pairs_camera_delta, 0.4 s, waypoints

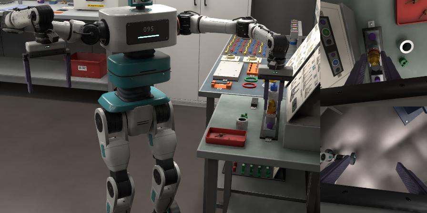R -398 -73 1611, 1 93 37, -89 17 -42, 128. L 446 1 1776, 1 93 37, -97 -8 22, 39. Base. Camera 771, -1 -93 -37

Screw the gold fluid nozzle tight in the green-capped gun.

R: position x=+0 y=+1 z=+0 rotation rx=+0.0 ry=+0.0 rz=-0.1 | L: position x=+0 y=+0 z=+0 rotation rx=-0.4 ry=-47.8 rz=-19.0 | base forward=+0 left=+0 turn_left=+0.0
